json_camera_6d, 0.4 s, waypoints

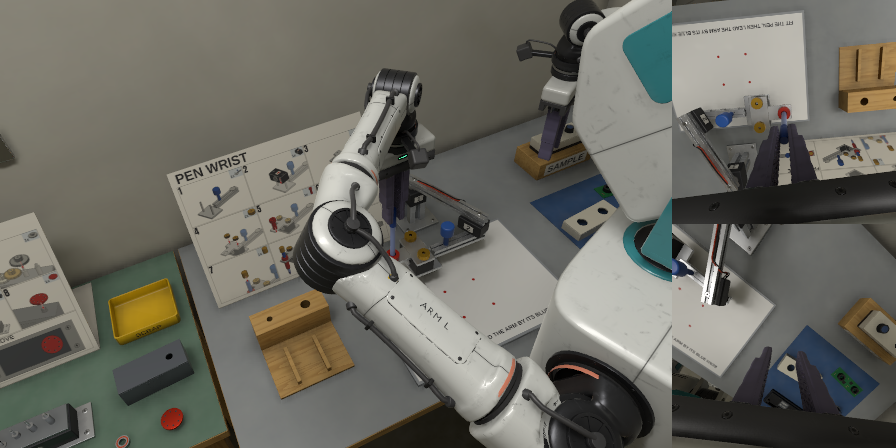R 433 -156 1042, 8 70 71, 58 -61 53, 36. L 105 -19 947, 6 68 73, -89 38 -27, 13. Base. Camera 888, -8 -69 -71
{"right": {"position": [0.433, -0.156, 1.042], "rotation": [-0.809, -0.370, 0.456, 0.582, -0.614, 0.534], "gripper": 0.036}, "left": {"position": [0.105, -0.019, 0.947], "rotation": [0.461, 0.629, -0.627, -0.885, 0.376, -0.274], "gripper": 0.013}, "base": [0.000, 0.000, 0.000]}

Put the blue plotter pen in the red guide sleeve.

{"right": {"position": [0.433, -0.156, 1.042], "rotation": [-0.809, -0.370, 0.456, 0.582, -0.614, 0.534], "gripper": 0.036}, "left": {"position": [0.108, 0.005, 0.971], "rotation": [0.460, 0.629, -0.626, -0.885, 0.376, -0.273], "gripper": 0.010}, "base": [0.000, 0.000, 0.000]}
